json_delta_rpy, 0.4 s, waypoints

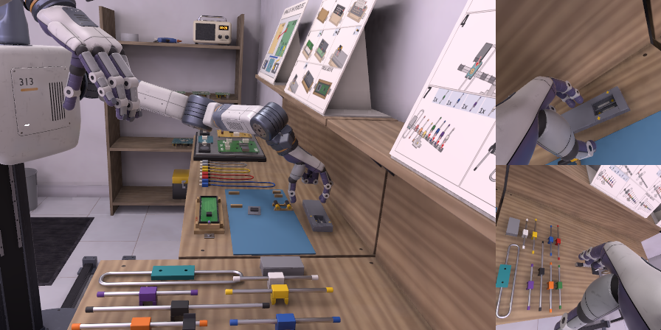R 542 -265 1115, 0 0 -100, 100 0 0, 96, tips 15 -12 123, 21 106 124, 4 106 125, -13 107 122, -28 104 102. L 754 225 845, 3 1 -100, -86 -51 -3, 61, tips 15 -9 125, 24 -84 125, 6 -86 125, -10 -40 66, -21 -39 59. Base. Camera 961 -731 1210, -35 89 -28, 92 38 5

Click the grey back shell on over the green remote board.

{"right": {"position": {"x": 0.2, "y": 0.0, "z": -0.1}}, "left": {"position": {"x": 20.3, "y": 27.4, "z": -17.5}, "rotation": {"roll": 2.4, "pitch": -3.7, "yaw": -6.1}, "grip": 0.57, "thumb": {"thumb_x": 0.0, "thumb_y": -1.6, "thumb_z": 0.0}, "index": {"index_x": -0.3, "index_y": 1.7, "index_z": -0.1}, "middle": {"middle_x": 0.0, "middle_y": 3.2, "middle_z": 0.0}, "ring": {"ring_x": 0.0, "ring_y": -1.0, "ring_z": 0.0}, "little": {"little_x": 0.2, "little_y": -0.1, "little_z": 0.0}}}
